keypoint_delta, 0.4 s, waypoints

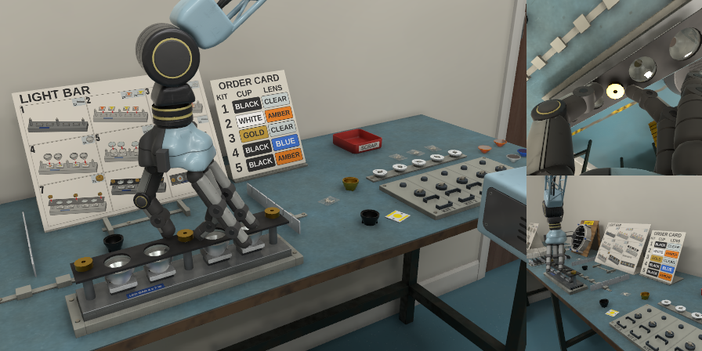R -146 398 742, -1 100 -1, 98 1 -17, 32, tips 0 -28 175, 30 106 171, 0 27 178, -30 107 171. Base. Camera 1308, -2 39 92, 100 4 0

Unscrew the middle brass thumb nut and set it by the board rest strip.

R498501498521500538486499466t500498500i500513491m500501500r500512491 B500500500
